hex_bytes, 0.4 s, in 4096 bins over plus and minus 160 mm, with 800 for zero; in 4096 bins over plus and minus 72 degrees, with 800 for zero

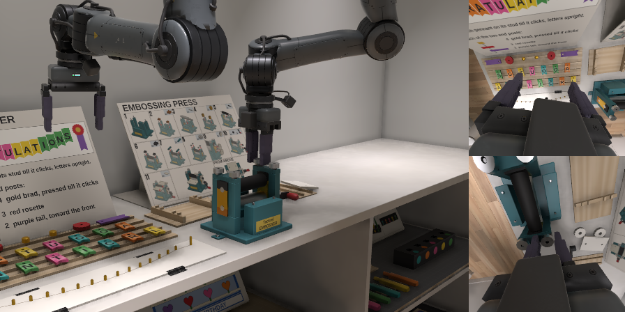R 59 259 1253, 0 100 0, -69 0 73, 31. L -337 160 1120, -7 99 7, 88 3 46, 94. Base. Camera 413, 0 20 98, 100 -1 0

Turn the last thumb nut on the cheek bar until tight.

8008057FE7FB7FE2A9AB9800800800800800800000800800800
